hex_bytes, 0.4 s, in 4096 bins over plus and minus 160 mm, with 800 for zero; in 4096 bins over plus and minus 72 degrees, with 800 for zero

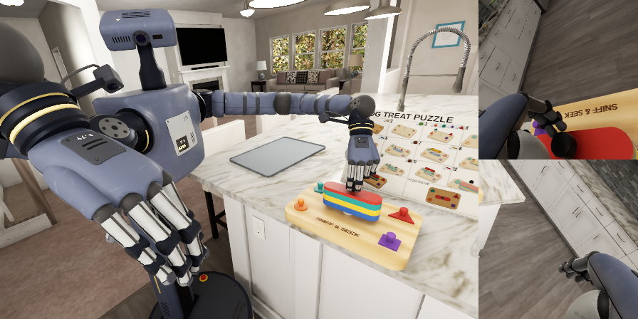R -114 176 195, 0 100 0, 94 0 -34, 96, tips 15 -12 123, 21 106 124, 4 106 125, -13 107 122, -28 104 102. L 294 356 577, 0 100 0, 32 0 95, 35, tips 16 -22 124, 24 -72 125, 6 -72 126, -10 -42 57, -22 -41 52. Base. Camera 1409, -4 40 92, 100 9 0

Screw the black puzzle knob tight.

8008008008008008000008008008008008008008008008008008008008008008008037FA8187F98024CE9F07F280480080080080080080080080180E831807807834800800800
